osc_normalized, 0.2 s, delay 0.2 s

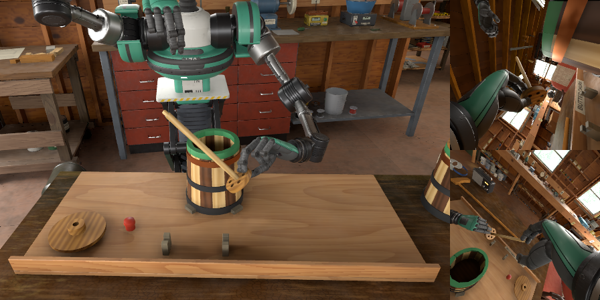R 513 -40 1242, 16 7 -98, 97 20 17, 32, tips 15 24 124, 23 70 125, 6 70 125, -10 40 66, -21 38 60. L 645 111 972, 63 -68 -37, 23 62 -75, 8, tips 14 -39 124, 20 -63 125, 2 -61 126, -10 -40 66, -21 -39 60. Base. Camera 1305 -15 1440, -85 9 -52, 11 99 -1

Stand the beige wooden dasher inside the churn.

[0.119, 0.238, 0.017, 0.000, 0.000, 0.000, 0.34, 0.000, 0.000, 0.000, 0.000, 0.000, 0.000, 0.000, 0.000, 0.000, 0.000, 0.000, 0.000, 0.000, 0.000, 0.000, -0.087, 0.025, 0.057, -0.338, 0.054, -0.047, 1.00, 0.000, 0.000, 0.000, 0.000, 0.000, 0.000, 0.000, 0.000, 0.000, 0.000, 0.000, 0.000, 0.000, 0.000, 0.000, 0.000, 0.000, 0.000]
